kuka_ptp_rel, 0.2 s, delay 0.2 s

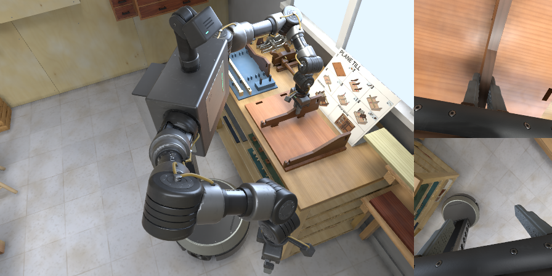R joints -28 133 17 121 -54 22 145, 419 -438 340, 0 0 -100, 0 -100 0, 110. L joints 81 54 -111 109 -65 -13 0, 431 372 82, 0 0 -100, -60 80 0, 14. Torso joints 891. Base. Camera 393 -713 1216, -25 56 -79, 95 30 -9

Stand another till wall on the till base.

R: PTP_REL {A1 0.01, A2 -0.03, A3 -0.03, A4 -0.02, A5 0.00, A6 0.00, A7 -0.05}
L: PTP_REL {A1 -0.47, A2 -0.57, A3 -0.17, A4 -0.61, A5 -0.01, A6 -0.38, A7 0.06}
L: GRIP(0.0)
